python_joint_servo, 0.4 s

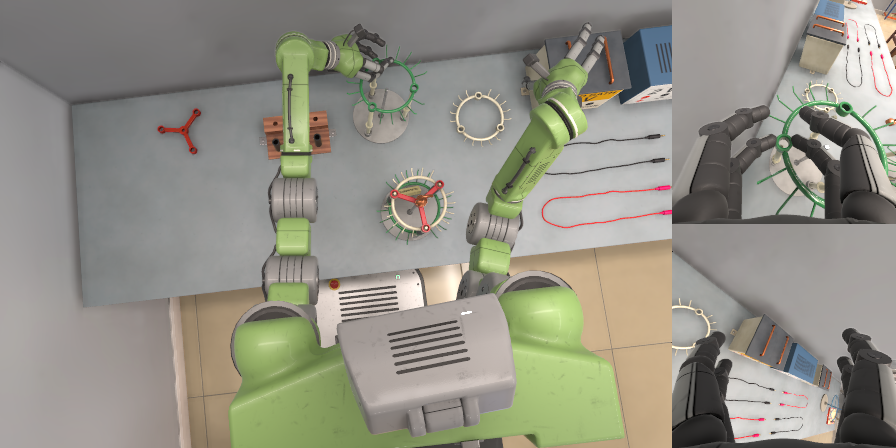R joints 20 4 51 100 38 -131 70, 562 -417 396, 66 -42 -62, 34 -57 75, 126, tips 18 -74 147, 18 74 147, -18 74 147, -18 -74 147. L joints -7 35 33 38 82 -102 62, 690 -67 245, 17 -79 -59, -95 -28 10, 32, tips 18 24 147, 18 -24 147, -18 -15 144, -18 16 145. Torso joints 737. Base. Camera 178 79 1345, 11 1 -99, -12 -99 -2
right.servo_j([0.350, 0.076, 0.897, 1.740, 0.663, -2.287, 1.229])
right.gripper.move(0.126)
right.move_thumb(0.018, -0.074, 0.147)
right.move_index(0.018, 0.074, 0.147)
right.move_middle(-0.018, 0.074, 0.147)
right.move_ring(-0.018, -0.074, 0.147)
left.servo_j([-0.116, 0.603, 0.569, 0.659, 1.424, -1.774, 1.077])
left.gripper.move(0.032)
left.move_thumb(0.018, 0.024, 0.147)
left.move_index(0.018, -0.024, 0.147)
left.move_middle(-0.018, -0.015, 0.144)
left.move_ring(-0.018, 0.016, 0.145)
torso.move(0.737)
base.move(0.000, 0.000, 0.000)

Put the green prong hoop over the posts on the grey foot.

left.servo_j([-0.116, 0.612, 0.510, 0.637, 1.410, -1.724, 0.996])
left.move_middle(-0.018, 0.002, 0.137)
left.move_ring(-0.018, -0.002, 0.137)
